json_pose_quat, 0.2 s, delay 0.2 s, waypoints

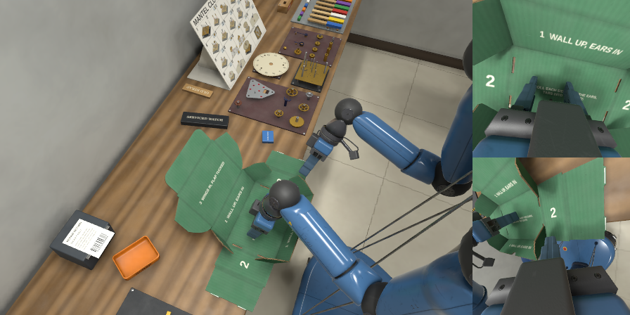R 365 -162 888, 30 50 -81, -2 -85 -53, 0. L 450 42 838, 27 -1 -96, -3 -100 0, 55. Base. Camera 350 492 1806, 20 -55 -81, -93 -36 1
{"right": {"position": [0.365, -0.162, 0.888], "rotation": [0.269, -0.951, 0.052, -0.142], "gripper": 0.000}, "left": {"position": [0.450, 0.042, 0.838], "rotation": [0.002, 0.991, -0.013, 0.135], "gripper": 0.055}, "base": [0.000, 0.000, 0.000]}

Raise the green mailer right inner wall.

{"right": {"position": [0.337, -0.203, 0.873], "rotation": [0.349, -0.934, 0.042, -0.063]}, "left": {"position": [0.449, 0.042, 0.828], "rotation": [0.003, 0.991, -0.013, 0.130]}}
